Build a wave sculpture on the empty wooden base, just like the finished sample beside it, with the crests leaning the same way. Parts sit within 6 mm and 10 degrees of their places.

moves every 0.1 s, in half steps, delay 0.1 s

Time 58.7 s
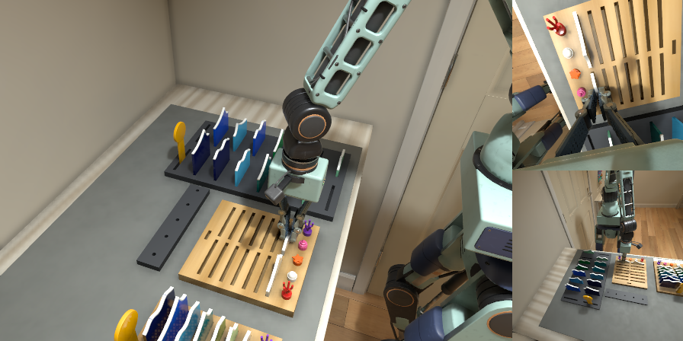C540 R525661386499600500405499532011e569516393

R500492500
R500482500
R501468504
R503454509
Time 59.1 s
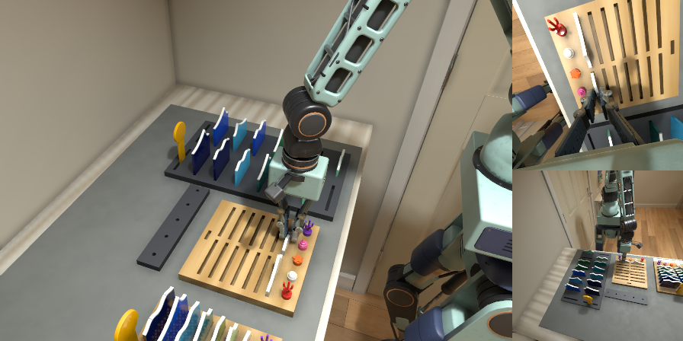C540 R525659386499600500405499532012e571515393

R508452523
R513460540
R520476559499500498510
R526492572
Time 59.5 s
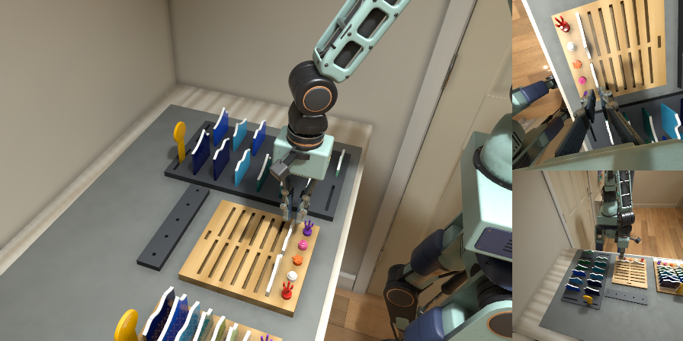C540 R527650391499600500405499532012e579509396

R529502581
R531506587
R526510580
R522516560
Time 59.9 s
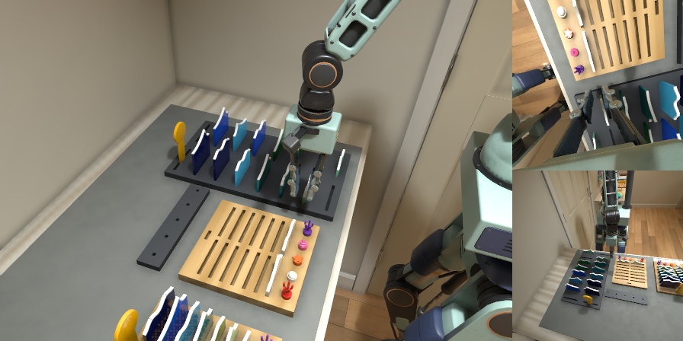C540 R533650409499600500405499532022e583507404

R515520539
R506520519
R502514506
hold
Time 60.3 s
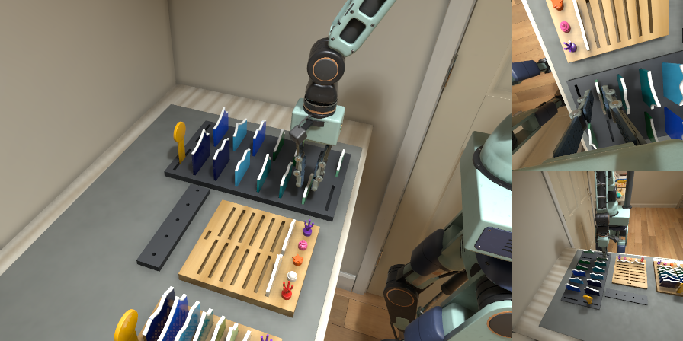C540 R536653418500600500405500532022e582509409

hold
R500500500
hold
R500506500
R500516500
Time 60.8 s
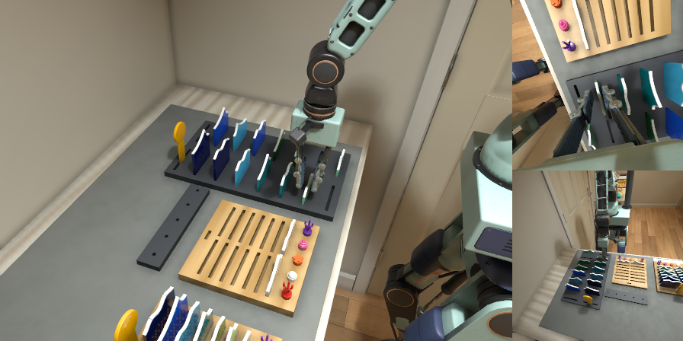C540 R536654418499600500405499532022e581509409

R500522500
R497520499
R497514499
R500506500
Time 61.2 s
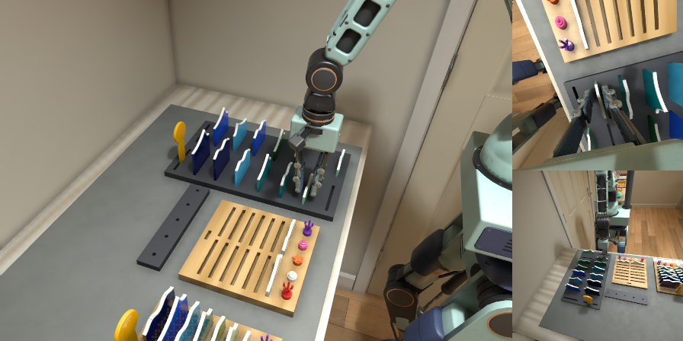C540 R536658418500600500405500532022e578511409

hold
R500500500501500502478
R500500500
hold
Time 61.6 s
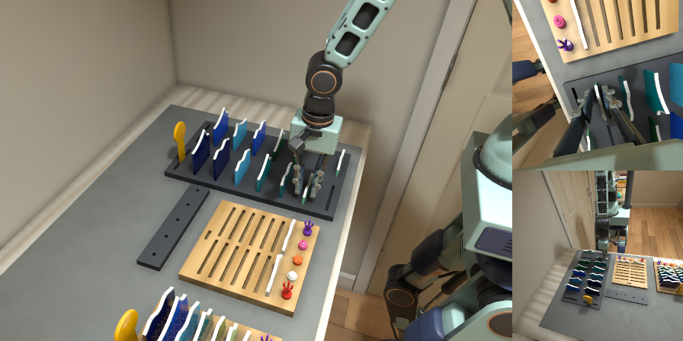C540 R536659418499600500405499532022e577512409

hold
hold
hold
hold
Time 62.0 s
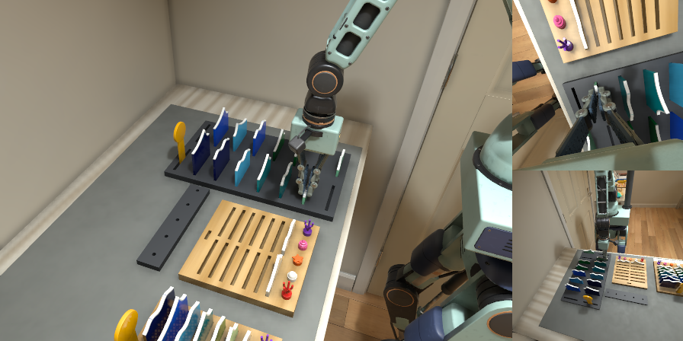C540 R536659418499600501405499532005e577512409

hold
R500488500e510494505
R500474500
R499456498
R497444492
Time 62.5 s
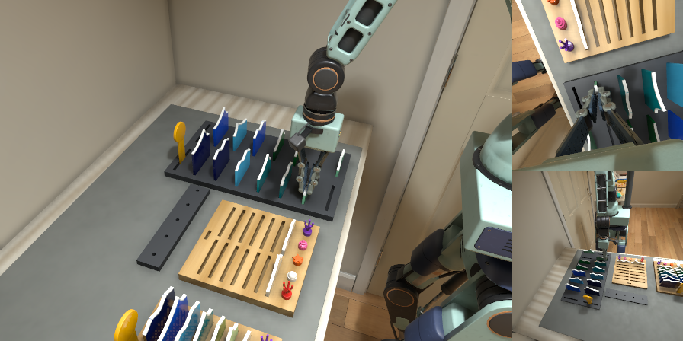C540 R536656418499600501405499532005e580510410

R490450476
R479464456
R470482434
R462492418
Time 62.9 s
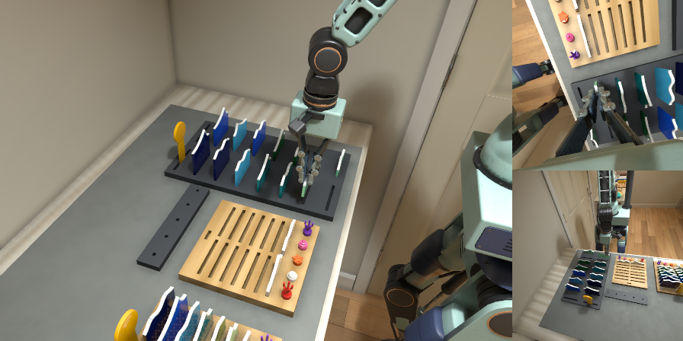C540 R534646413499600501405499532005e586506405

R459498408
R458500406
R458502406
R458502404e470518468
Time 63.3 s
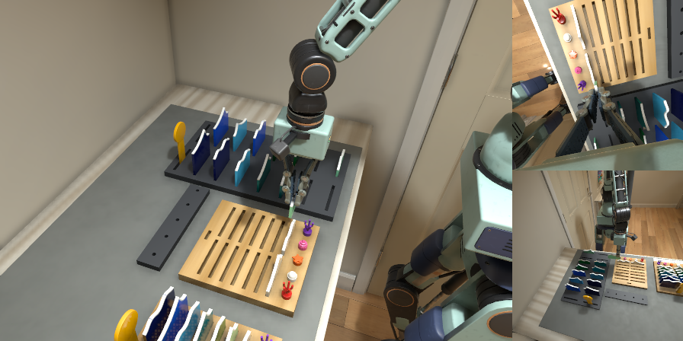C540 R525645394499600501405499532005e581507397

R458504406
R459504408
R460504410
R464508417
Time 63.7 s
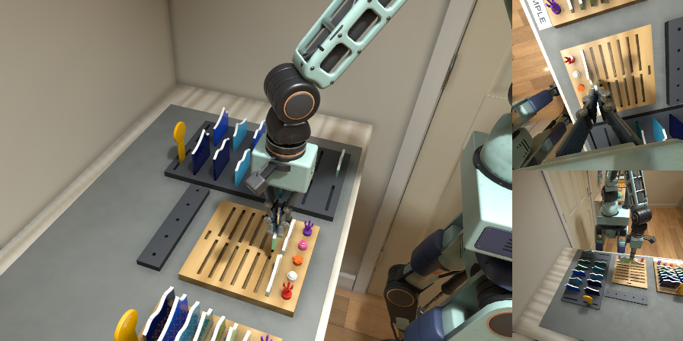C540 R516645373499600501405499532005e574512388

R472520435
R481530456
R489528480
R496522495
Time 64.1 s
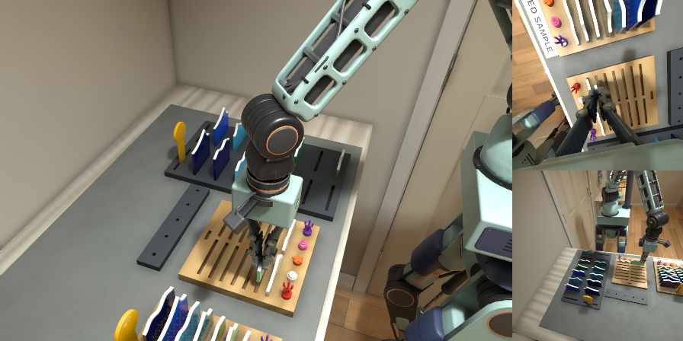C540 R509649359499600500405499532005e568518381

hold
R500504500
hold
hold
R500510500
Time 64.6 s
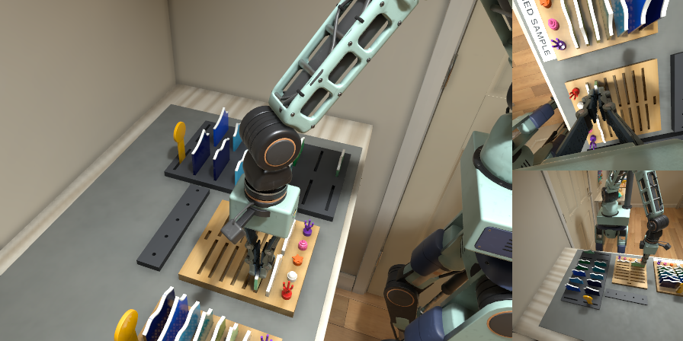C540 R509652358499600500405499532005e566520380

R500518500
R500524500
R500522500
R500512500
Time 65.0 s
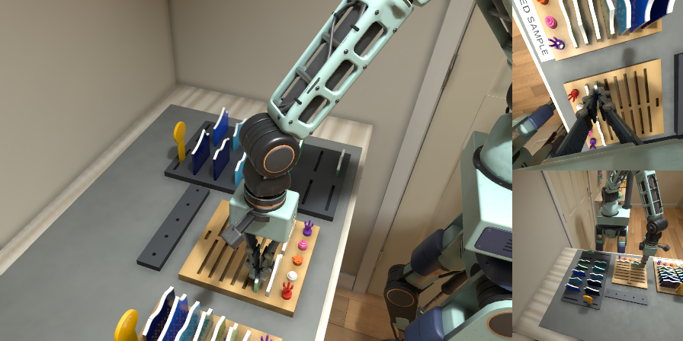C540 R509656358499600500405499532005e565521379

hold
hold
R501502502500500500510
R501502502500500500506
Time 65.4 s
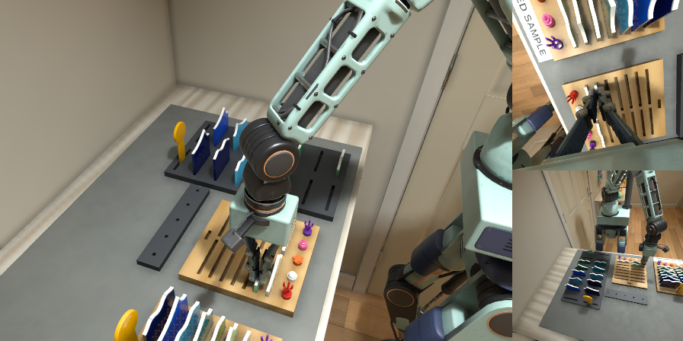C540 R509657358499600500405499532005e564522379

hold
hold
R500492500
R500480500
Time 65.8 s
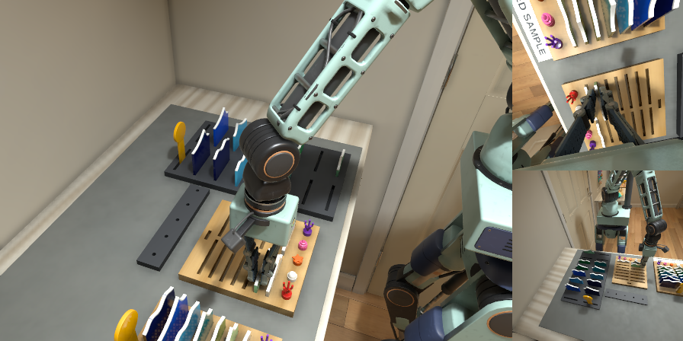C540 R509657358499600500405499532012e564522379

R505466509
R514458523
R525460542
R535470562e533466542
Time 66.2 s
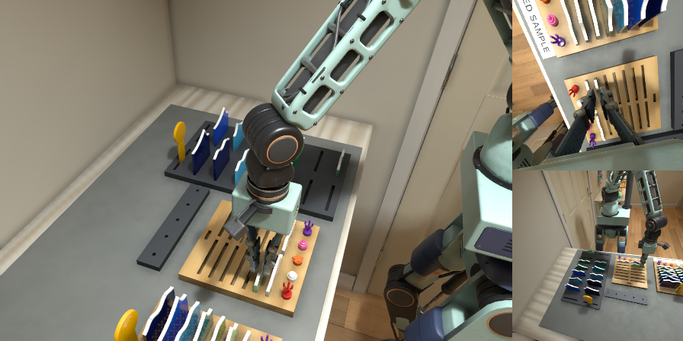C540 R510651360499600500405499532012e568518381

R543484578499500498510
R549494589
R555500596
R554500594
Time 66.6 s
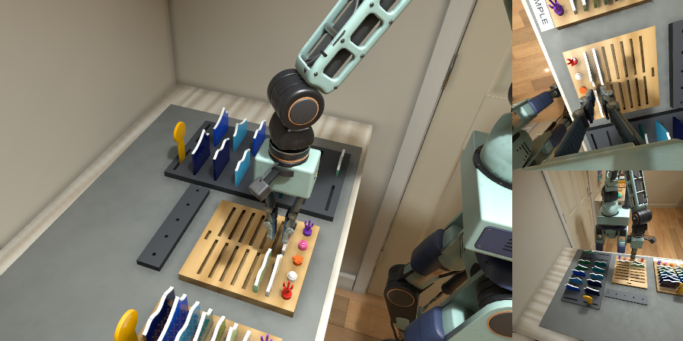C540 R519647377499600500405499532020e576511390

R554500594
R554502594
R555502596
R554502598
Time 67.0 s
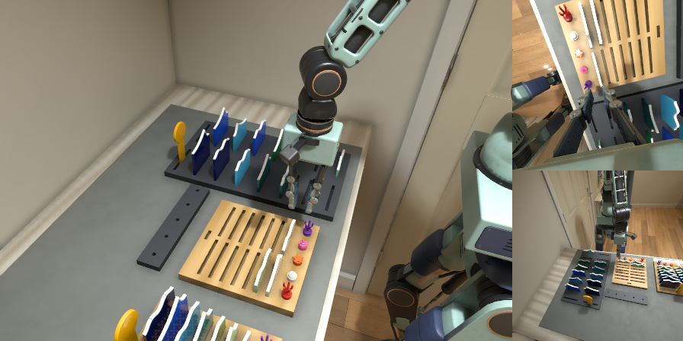C540 R532647397499600500405499532022e584506399

R553502596
R555502596
R554500594
R555500596
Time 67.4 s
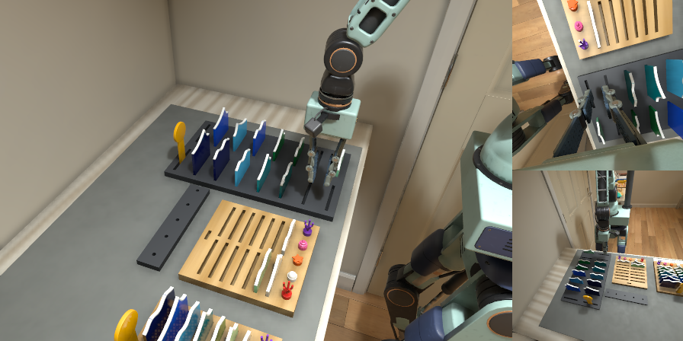C540 R544648419499600500405499532022e590504408

R552502594e526500542
R552502592e526502542
R546504582e520504535
R537508566e510506530
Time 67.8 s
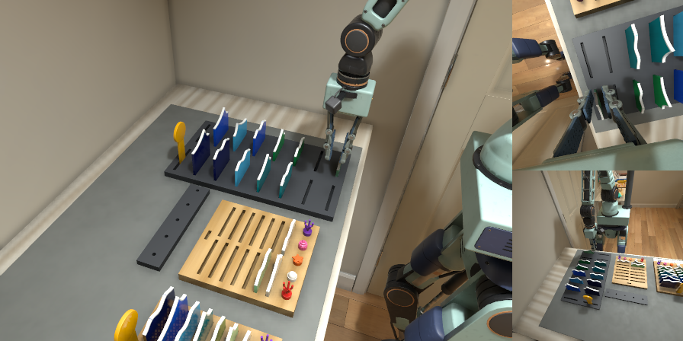C540 R556648439499600500405499532022e597503417

R523514545e500508525
R511518522e491508518
R504516505e490506508
Re494504502
